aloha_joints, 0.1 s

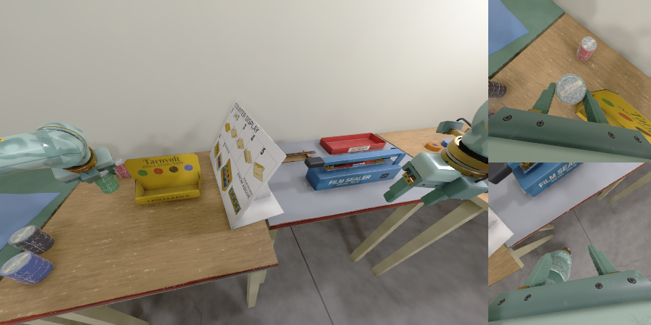R joints 122 87 -98 130 133 -118 -88, 369 -385 1072, 17 -3 -98, -17 -99 0, 70. L joints 116 65 -116 107 85 -87 -71, 550 425 1008, 46 33 -82, 58 -81 -1, 51. Torso joints 318. Base. Camera 159 -4 1364, 77 -4 -64, -5 -100 0
[2.023, 1.141, -2.019, 1.875, 1.480, -1.519, -1.231, 0.47, 2.131, 1.524, -1.703, 2.265, 2.330, -2.063, -1.541, 0.64, 0.318, 0.000, 0.000, 0.000]

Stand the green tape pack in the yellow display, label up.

[2.072, 1.005, -2.065, 1.913, 1.570, -1.644, -0.965, 0.42, 2.134, 1.525, -1.700, 2.264, 2.336, -2.068, -1.539, 0.64, 0.316, 0.000, 0.000, 0.000]
